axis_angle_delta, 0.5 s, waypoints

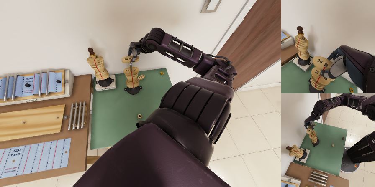R 429 -361 303, 22 36 -91, 85 -53 0, 22, tips 12 16 104, 12 62 105, 5 37 53, -9 36 47, -18 35 43. Base. Head -49 61. Camera 93 -53 731, 32 -37 -87, -76 -65 0

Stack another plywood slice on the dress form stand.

position: 0.0 0.2 -2.6; rotation: 0.09 -0.03 -1.00 1.0; gripper: 0.7; thumb: 0.1 1.5 -0.3; index: 0.2 -1.5 -0.3; middle: 0.0 0.0 0.0; ring: 0.0 0.0 0.0; little: 0.0 0.0 0.0
base: 0.0 0.0 0.0
head: 0.1 0.0
